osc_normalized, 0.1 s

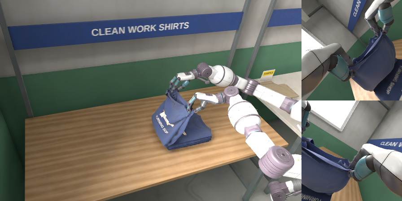R 978 -420 292, 54 20 -82, 78 24 58, 0, tips 21 41 153, 29 62 154, 6 56 153. L 892 -214 300, 55 20 -81, -83 16 -53, 0, tips 20 -41 152, 30 -60 154, 7 -60 154. Base. Camera 1222 920 1262, -6 -78 -62, -100 2 8

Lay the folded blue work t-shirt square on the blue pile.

[-0.070, -0.024, -0.048, 0.004, -0.026, -0.001, 1.00, 0.000, 0.000, 0.000, 0.000, 0.000, 0.000, 0.000, 0.000, 0.000, -0.070, -0.021, -0.049, 0.008, -0.021, -0.003, 1.00, 0.000, 0.000, 0.000, 0.000, 0.000, 0.000, 0.000, 0.000, 0.000, 0.000, 0.000, 0.000]
